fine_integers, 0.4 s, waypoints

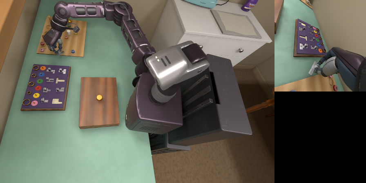R 516 -283 865, -1 -1 -100, 52 86 -1, 2, tips 12 28 105, 13 48 105, 5 37 59, -8 34 53, -17 33 48. Base. Camera 195 201 1490, -16 -47 -87, -97 -9 23
51591,-28293,86478,-8433,-30240,172,178,1230,2790,10504,1341,4751,10532,536,3705,5940,-810,3434,5284,-1747,3280,4823,0,0,0

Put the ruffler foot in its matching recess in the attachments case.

47742,-13487,87737,-15759,-27105,44,50,1264,3179,10413,1341,4376,10473,532,3698,5920,-816,3447,5262,-1721,3278,4818,-11,-13,-2
